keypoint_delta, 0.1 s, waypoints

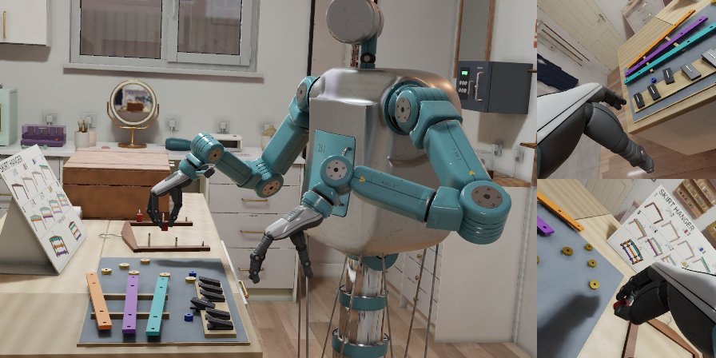R -249 423 1899, 0 100 0, -99 0 -16, 9, tips 15 35 124, 25 57 126, 6 60 125. L 47 404 1409, 0 100 0, 91 0 41, 96, tips 15 12 123, 21 -106 124, 4 -106 125. Base. Camera 530, 1 15 99, 100 -5 0

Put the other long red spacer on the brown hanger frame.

R460492563492499498510499501t502510497i499495498m500497499 L499499500 B500500500
